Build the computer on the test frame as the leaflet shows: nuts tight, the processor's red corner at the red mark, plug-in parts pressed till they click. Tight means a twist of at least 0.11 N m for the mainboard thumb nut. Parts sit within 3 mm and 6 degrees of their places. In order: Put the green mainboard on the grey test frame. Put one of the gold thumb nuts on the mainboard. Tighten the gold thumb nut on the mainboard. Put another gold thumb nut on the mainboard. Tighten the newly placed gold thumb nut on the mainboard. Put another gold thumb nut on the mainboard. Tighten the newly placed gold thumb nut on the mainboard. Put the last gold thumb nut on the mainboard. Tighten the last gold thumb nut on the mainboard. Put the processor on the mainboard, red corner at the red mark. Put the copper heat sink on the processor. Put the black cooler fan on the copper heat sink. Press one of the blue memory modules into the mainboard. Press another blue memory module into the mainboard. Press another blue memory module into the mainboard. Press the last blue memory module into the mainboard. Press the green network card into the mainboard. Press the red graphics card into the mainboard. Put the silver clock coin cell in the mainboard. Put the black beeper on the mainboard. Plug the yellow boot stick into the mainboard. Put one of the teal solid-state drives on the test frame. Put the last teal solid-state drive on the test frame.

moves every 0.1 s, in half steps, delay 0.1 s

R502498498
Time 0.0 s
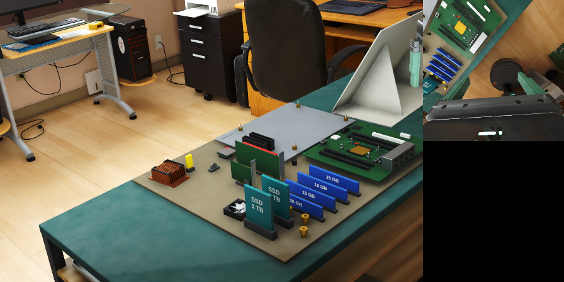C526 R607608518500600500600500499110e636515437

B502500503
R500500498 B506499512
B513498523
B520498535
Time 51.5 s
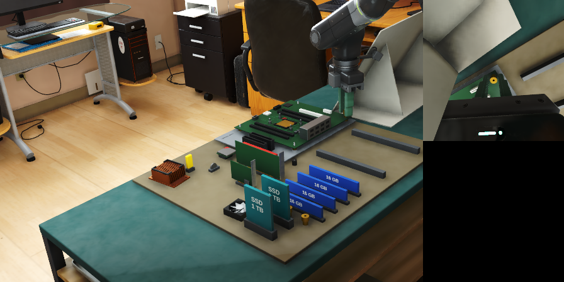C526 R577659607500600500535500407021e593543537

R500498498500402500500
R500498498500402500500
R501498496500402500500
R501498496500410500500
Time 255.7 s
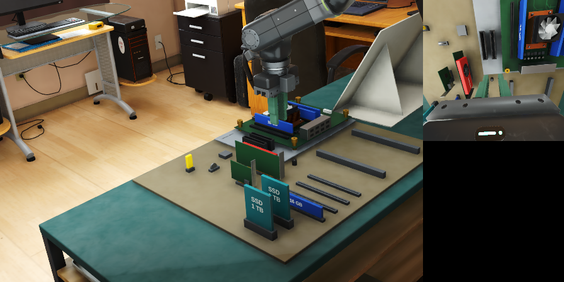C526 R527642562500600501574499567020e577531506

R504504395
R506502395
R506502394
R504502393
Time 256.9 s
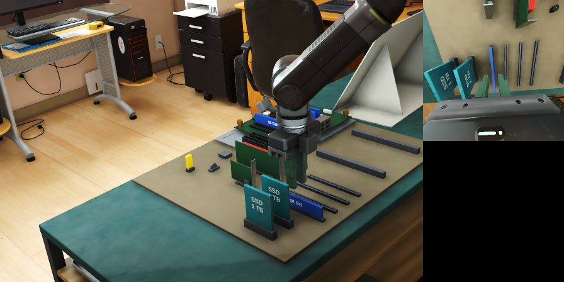C526 R529652503501600501574499567020e582521477

R502518500
hold
hold
hold
hold
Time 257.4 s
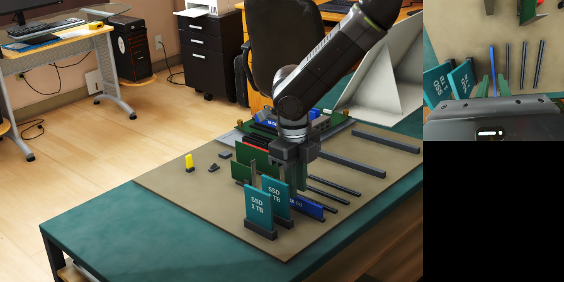C526 R529656503500600500574500568020e579523477

hold
hold
R504498503
hold
R502500500
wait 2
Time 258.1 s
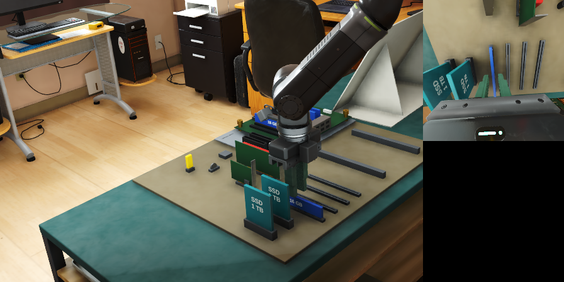C526 R529656503500600500574500568020e579523477

R502508500
R502518500
R502524500
R502524500
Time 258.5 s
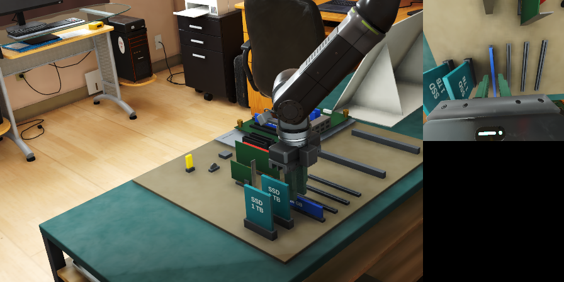C526 R529658503500600500574500568020e577524478

R502516500
R502508500
hold
hold
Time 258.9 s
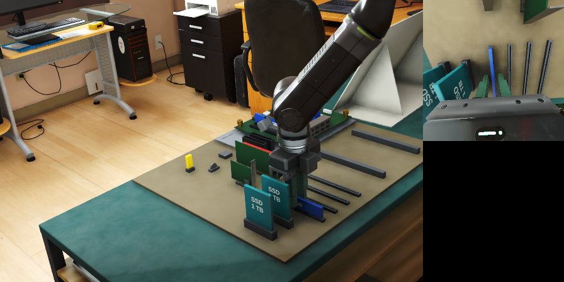C526 R529662503500600500574500568020e574526478

R502498498500502502480
hold
R502498500500500500500
hold
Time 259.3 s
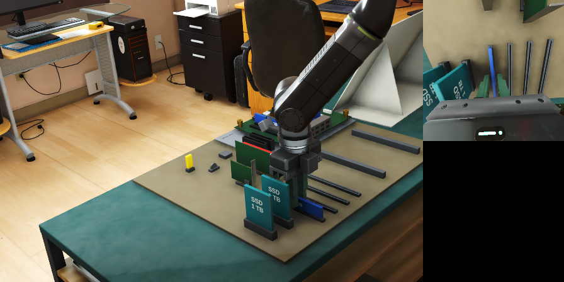C526 R529662503500600500574500567007e574526478

hold
hold
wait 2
R502486500
R502468500
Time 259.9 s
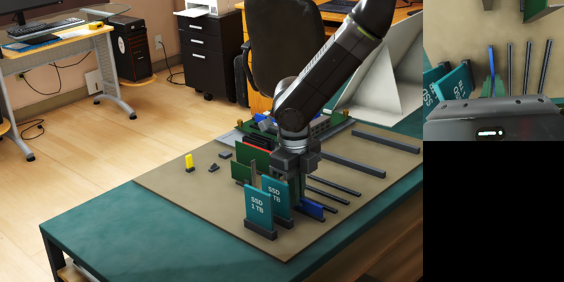C526 R529661503500600500574500567005e574526478

R502442500
R502422502
R502418513
R501430531
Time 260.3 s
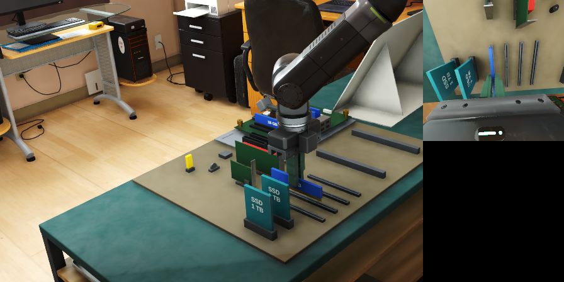C526 R529648503500600500574500567005e583521477

R497458562
R495482590
R494496606
R495500611
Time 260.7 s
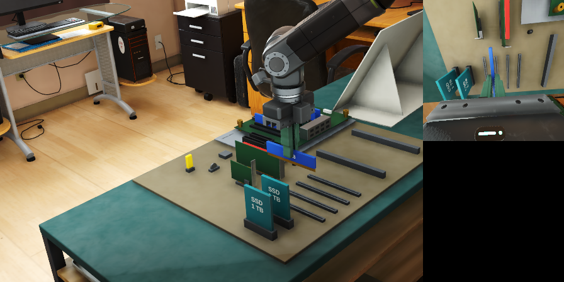C526 R528640519500600499574500567005e587520481

R495500611
R495500609
R493500608
R493500608
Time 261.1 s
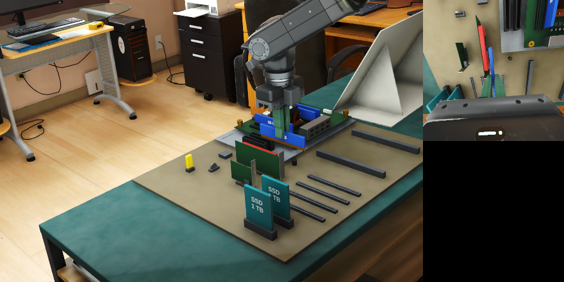C526 R526640543500600499574500567005e581524493

R495500611
R495500611
R495498609
R494498606
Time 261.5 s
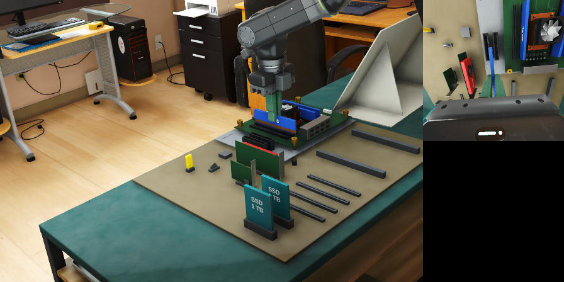C526 R524640568500600499574500567005e576532506

R494504603
R496512593
R497534564
R498554536
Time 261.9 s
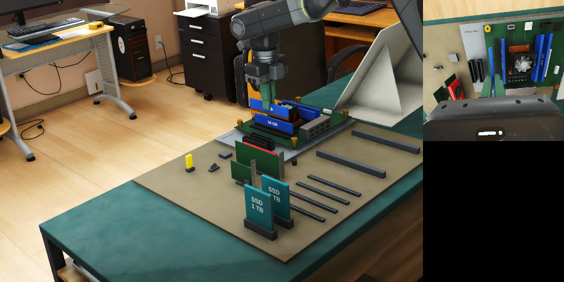C526 R523643589500600499574500567005e572542520

R500552512
R502536502
R502518498
hold
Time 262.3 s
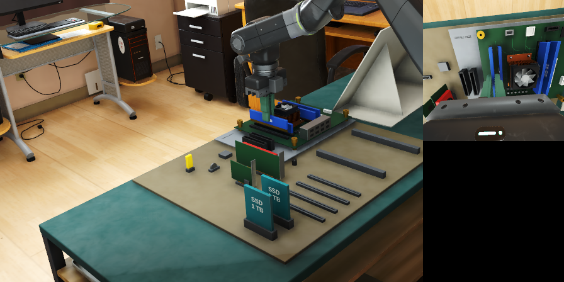C526 R523653593500600500574500567005e568548525

hold
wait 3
R501498496
hold
hold
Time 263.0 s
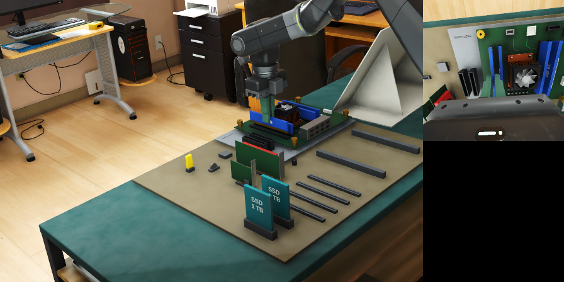C526 R522653592500600500574500567005e568549526

hold
hold
R500498498
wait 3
R500506498
R500512498500498500500
R500516500
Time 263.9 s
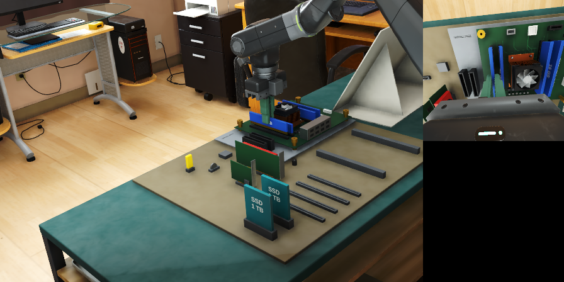C526 R522654592500600500574500567005e568549526

R502512500
R502510498
hold
hold
